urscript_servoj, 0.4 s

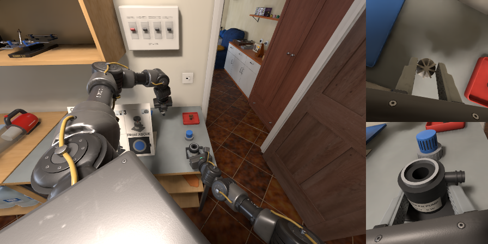R joints 49 -18 -104 56 8 -18 -118, 475 342 23, 41 83 -37, 90 -45 0, 57. L joints 95 67 -113 78 -64 -18 -20, 522 674 118, 21 37 -91, 86 -50 0, 30. Torso joints 813. Base. Head 46 42. Camera 109 60 666, 52 53 -67, 71 -70 0
servoj([0.8516, -0.3139, -1.8086, 0.9694, 0.1470, -0.3097, -2.0551]) # right
rq_move(124) # right
servoj([1.6595, 1.1767, -1.9783, 1.3682, -1.1180, -0.3182, -0.3426]) # left
rq_move(184) # left
set_torso([0.813])
set_base([0.000, 0.000, 0.0000])
set_head([0.7956, 0.7367])

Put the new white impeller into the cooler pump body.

servoj([0.8562, -0.3115, -1.8050, 0.9794, 0.1393, -0.3174, -2.0520]) # right
rq_move(146) # right
servoj([1.7318, 1.2209, -2.0181, 1.7221, -1.1163, -0.3945, -0.3846]) # left
rq_move(198) # left
set_torso([0.811])
set_base([0.000, 0.000, -0.0006])
set_head([0.7937, 0.7366])
